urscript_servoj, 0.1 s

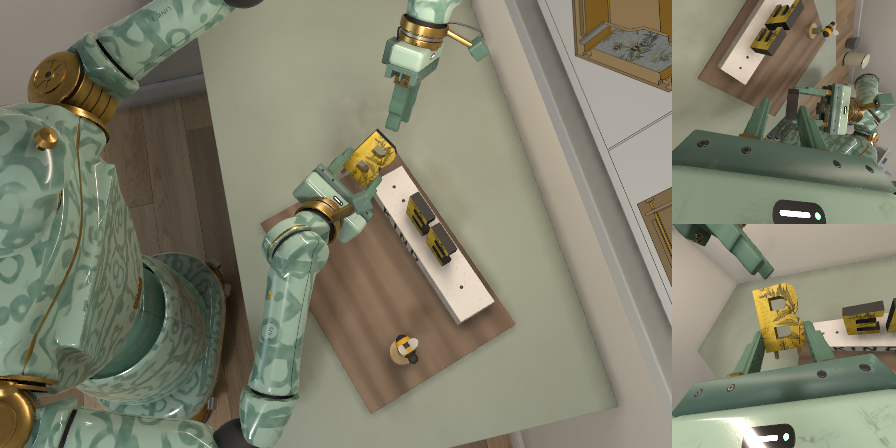R joints 87 8 -67 98 -146 59 31, 561 177 195, 40 81 -44, 74 -56 -36, 53. L joints 124 38 -100 52 -82 122 133, 617 245 246, -18 -61 -78, -36 -69 62, 38. Torso joints 186. Base. Camera 568 -231 1090, -4 33 -94, 100 6 -2
servoj([1.5109, 0.1350, -1.1738, 1.7086, -2.5464, 1.0371, 0.5424]) # right
rq_move(133) # right
servoj([2.1572, 0.6583, -1.7520, 0.9060, -1.4306, 2.1342, 2.3187]) # left
rq_move(166) # left
set_torso([0.186])
set_base([0.000, 0.000, 0.0000])

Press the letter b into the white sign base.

servoj([1.4955, 0.1207, -1.1654, 1.7040, -2.5699, 1.0171, 0.5580]) # right
rq_move(155) # right
servoj([2.1482, 0.6557, -1.7670, 0.8559, -1.4052, 2.2321, 2.3456]) # left
